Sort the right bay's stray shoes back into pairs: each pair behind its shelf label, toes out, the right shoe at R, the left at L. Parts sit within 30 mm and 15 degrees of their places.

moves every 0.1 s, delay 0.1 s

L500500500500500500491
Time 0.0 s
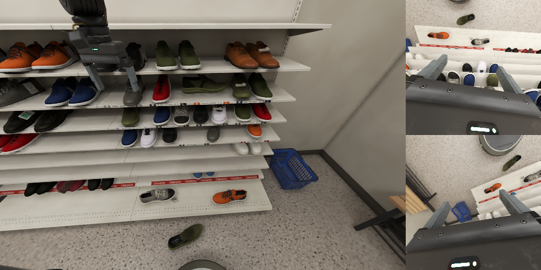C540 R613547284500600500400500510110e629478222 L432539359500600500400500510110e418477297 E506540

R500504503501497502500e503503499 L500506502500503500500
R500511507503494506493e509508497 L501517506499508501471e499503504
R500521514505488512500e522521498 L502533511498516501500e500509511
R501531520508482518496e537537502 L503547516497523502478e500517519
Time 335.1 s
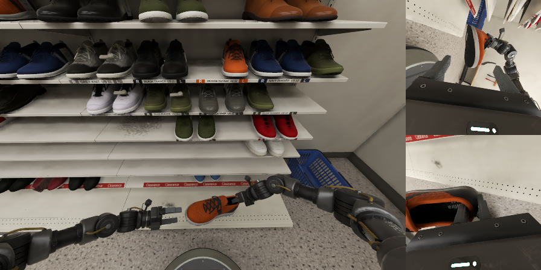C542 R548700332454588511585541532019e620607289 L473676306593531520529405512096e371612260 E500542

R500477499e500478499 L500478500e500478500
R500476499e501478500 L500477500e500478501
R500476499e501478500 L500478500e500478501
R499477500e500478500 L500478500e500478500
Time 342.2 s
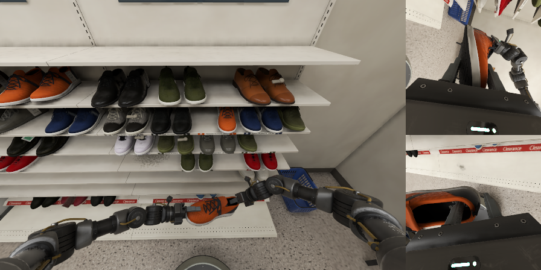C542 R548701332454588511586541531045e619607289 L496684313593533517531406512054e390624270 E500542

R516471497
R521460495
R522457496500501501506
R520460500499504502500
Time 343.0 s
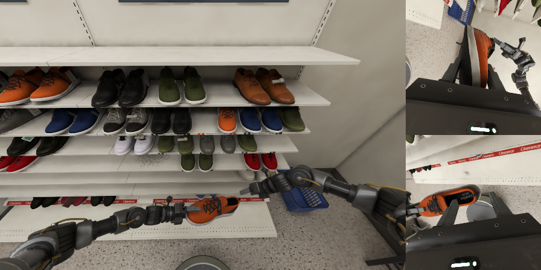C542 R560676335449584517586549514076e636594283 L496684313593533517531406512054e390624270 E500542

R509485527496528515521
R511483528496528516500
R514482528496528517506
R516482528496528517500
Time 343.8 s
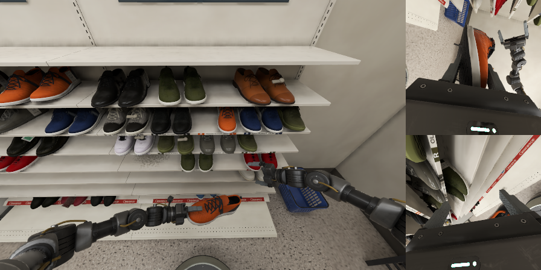C542 R572662358441561553538578451110e642596271 L500681312594529520527404508054e390624268 E500542

R526478524496525521500 L543453494515491486500
R528478523497525522500 L547448494516490485500
R530477522498524522500e504500488 L544445495516487486500
R532476520498524522500e504500487 L538440497516484485500
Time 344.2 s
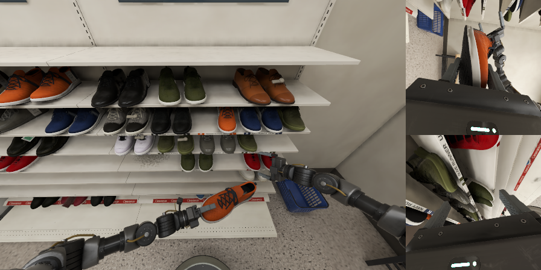C542 R583653368447548570494580440110e643597265 L517662311593506537510401490054e398632261 E500542

R533475518498524523500 L529436499514480485500
R533475515499523524500 L517434502511476486500
R536473514501522525500 L505434505508473487500
R537473511502521525500 L495441506504471489500
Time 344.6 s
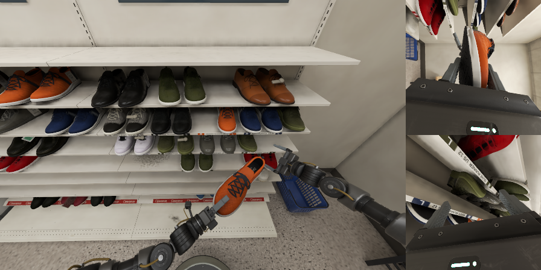C542 R597643375459534585449568448110e644598260 L527636311576482563498403474054e414641247 E500542

R538473509502520526500 L484451506500471491500e547508458
R538472506503520526500 L475462505495471493500e546503457
R539471503505520526500 L468473505492472494500
R539470500506519527500 L465480503490474495500
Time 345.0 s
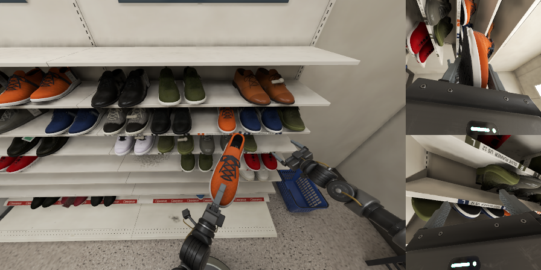C542 R613632378475519595416544469110e645600254 L519618314541479589499403478054e433644229 E500542

R539471498507517526500 L470487502491479496500
R539472496508516525500 L478490501493485497500
R532477496507514521500 L487494501497491498500
R524482497505510516500
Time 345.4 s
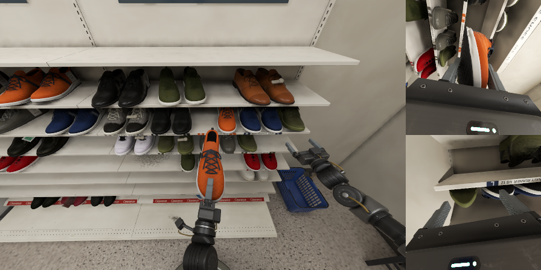C542 R630619377497503600400508497110e644604247 L508613315513491599499400491054e451641214 E500542

R514489498503506509500
hold
L500498499502500500500
R500500500500500500500
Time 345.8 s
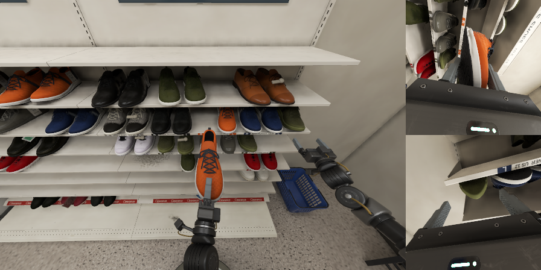C542 R634616377502500600400500502110e644604246 L508613315512491599499400491054e452641214 E500542

hold
L500499500
R499499501
R499498510
R500496520
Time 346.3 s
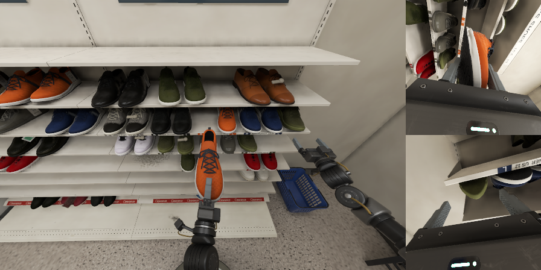C542 R634616377502500600400500502110e644604246 L508613315512491599499400491054e452641214 E500542

R501495532
R501495538e489503535
R500497538500501500500e487502536 L500499500502500500500
R500498533e487502532
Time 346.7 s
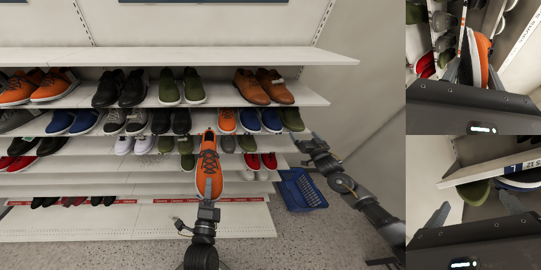C542 R635615391502500600400500502110e640606257 L508613315512491599499400491054e452641214 E500542

R500499527
R500499521500500500460
R500500512500500500460
R500501504499500500460
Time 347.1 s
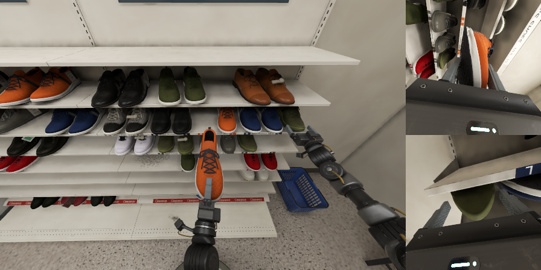C542 R635614402503500600400500503108e634607269 L508613315512490599499400490054e452641214 E500542

R500499499499500500460
R500499498500500500460
R500499499500500500490
R500499498500500500490 L499499500
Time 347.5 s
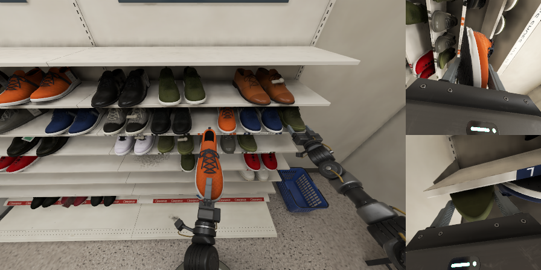C542 R635615402503500600400500503088e634607269 L508613315512490599499400490054e451641214 E500542

R500499487500500500490
R499499475
R499499468
R499499471501499500522
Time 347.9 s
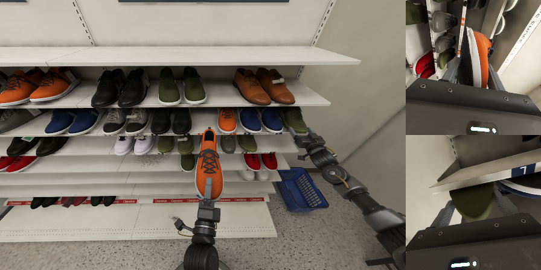C542 R635615395503500600400500503088e637607264 L508613315512490599499400490054e451641214 E500542

R499499483
R499499494500500500500
R499500500
R499500500500500498500
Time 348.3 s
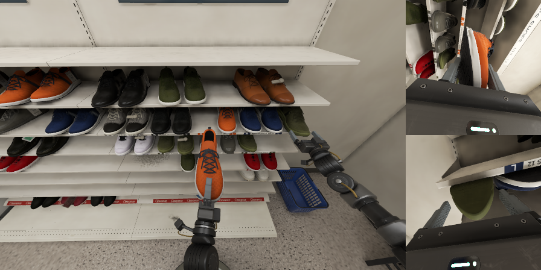C542 R634614389503500600400500503110e640606257 L508613315512490599499401490054e451641214 E500542

R500500496500500491500
R500500493500500482500
R500499490499500470500
R500500490499500461500
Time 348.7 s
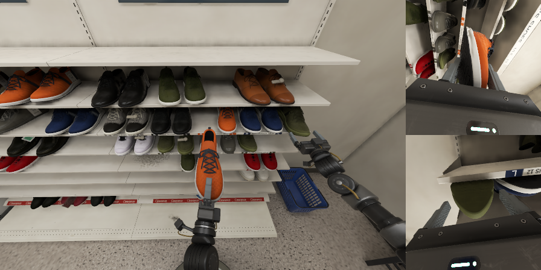C542 R634614387503500600402517503110e641605256 L508613315512490599499401490054e451641214 E500542

R500499494500500456500
R500500498500500455500
R500499501500501454500e506488506
R500500501500501454500
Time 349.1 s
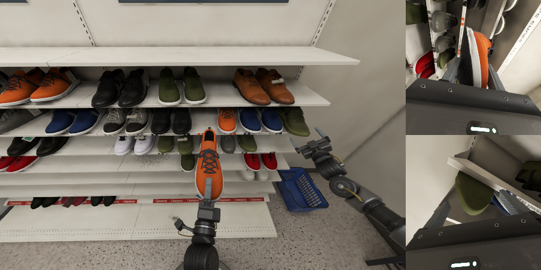C542 R634614385502499600430572502110e644601255 L508613315512490599499401490054e451641214 E500542

R500499502500501458500
R499499504500501463486
R499499512500501471500
R500499521501500479475
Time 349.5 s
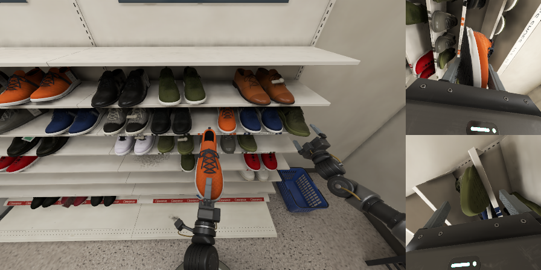C542 R634614387503497600480598503110e646597258 L508613315512490599499401490054e451641214 E500542

R500499524501500486500
R500500521501500491460
R500499512500500495460
R500499504500500498460
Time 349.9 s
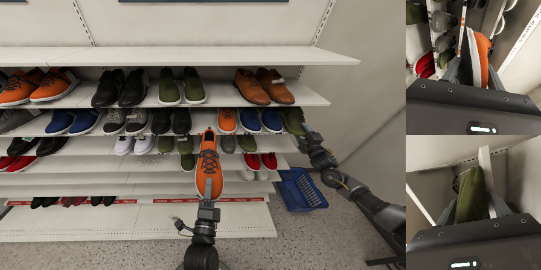C542 R635614396502495600499600505064e642599266 L508613315512490599499400490054e451641214 E500542

R500499499500501500460
R500498499500501500490
R500498500501500500490
R500498500501499500490
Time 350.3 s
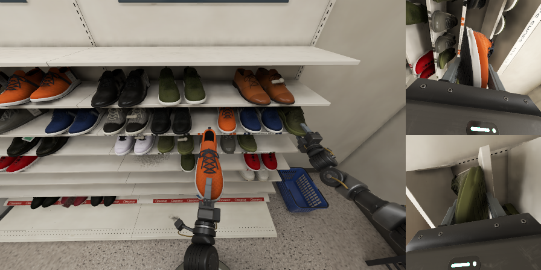C542 R635614396503496600500600504055e641599267 L508613315512490599499400490054e451641214 E500542

hold
hold
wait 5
R500498498
hold
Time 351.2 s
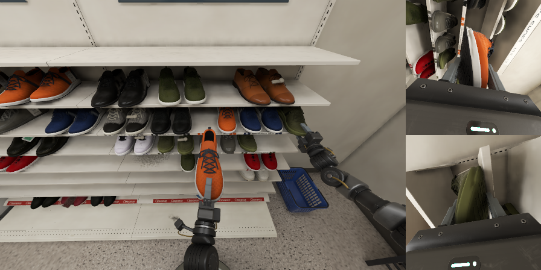C542 R635614396502497600500600503055e641599267 L507613315512490599499400490054e451641214 E500542

hold
hold
R498496488 L499498502
R498494474 L499498506502499500500
